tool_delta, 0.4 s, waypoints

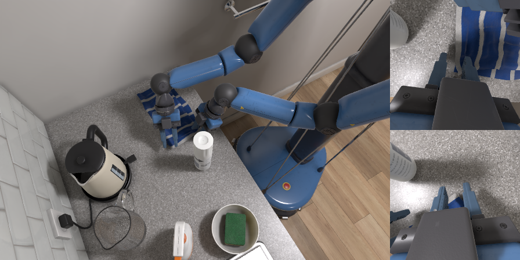R -108 919 389, 8 78 -62, -99 0 -12, 30. L -5 932 444, -40 91 -14, -43 -6 90, 30. Camera 971, -2 90 43, 100 2 0

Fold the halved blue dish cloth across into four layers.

R500500500500500500500 L503501517508500504500
